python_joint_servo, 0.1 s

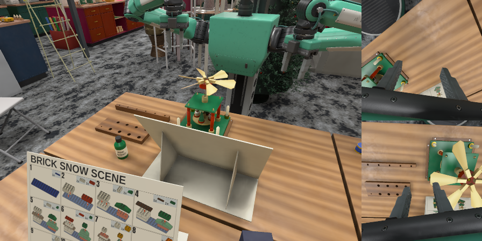R joints 116 39 -86 106 -64 103 -129, 499 -152 373, 0 0 -100, -34 94 0, 40. L joints 123 68 -95 126 115 -103 23, 412 311 312, 0 0 -100, 61 80 0, 70. Torso joints 520. Base. Camera 1243 337 606, -69 -44 -57, -52 85 -3
right.servo_j([2.033, 0.677, -1.498, 1.844, -1.120, 1.806, -2.257])
right.gripper.move(0.040)
left.servo_j([2.143, 1.184, -1.660, 2.195, 2.005, -1.794, 0.400])
left.gripper.move(0.070)
torso.move(0.520)
base.move(0.000, 0.000, 0.000)

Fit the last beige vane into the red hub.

finish()
